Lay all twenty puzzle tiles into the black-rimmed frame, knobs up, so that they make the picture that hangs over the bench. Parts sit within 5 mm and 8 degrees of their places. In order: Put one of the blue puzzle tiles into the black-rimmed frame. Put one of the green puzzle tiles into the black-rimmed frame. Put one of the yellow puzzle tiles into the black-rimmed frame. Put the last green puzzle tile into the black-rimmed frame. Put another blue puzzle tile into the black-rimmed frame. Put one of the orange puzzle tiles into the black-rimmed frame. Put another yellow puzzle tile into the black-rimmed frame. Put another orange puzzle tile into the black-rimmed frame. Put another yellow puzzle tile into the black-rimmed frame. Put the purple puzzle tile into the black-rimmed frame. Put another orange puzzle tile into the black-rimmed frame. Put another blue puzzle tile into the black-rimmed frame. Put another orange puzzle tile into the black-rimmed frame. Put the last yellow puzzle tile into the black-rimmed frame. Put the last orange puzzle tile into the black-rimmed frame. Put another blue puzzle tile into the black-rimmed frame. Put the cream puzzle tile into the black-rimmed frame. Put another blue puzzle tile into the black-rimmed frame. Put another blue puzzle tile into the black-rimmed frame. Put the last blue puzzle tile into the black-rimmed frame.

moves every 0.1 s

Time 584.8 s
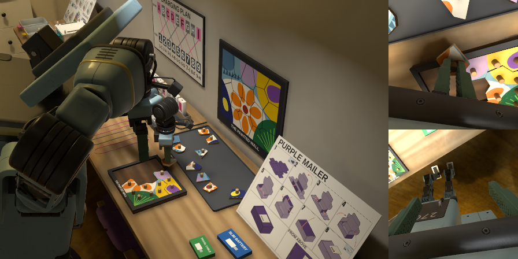C533 R470648462501600501522501402110e446600389 L476755590501600500497500400010e411698633

L479500477500456500500
L479501478500456500500e494509496
L479501477500456500500
L481500479499459500500
L483501481499463500500
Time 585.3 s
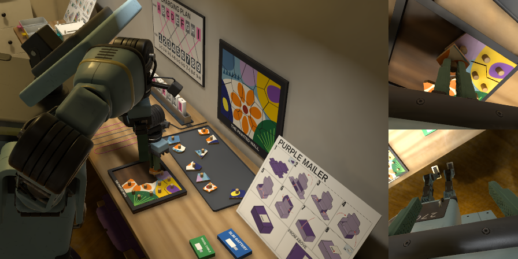C533 R470648462501600501522501402110e446600389 L463755577500600499576500435010e407704630

L488502486500473500500
L492503492500483500500
L496502497500492500500
L499501499
hold
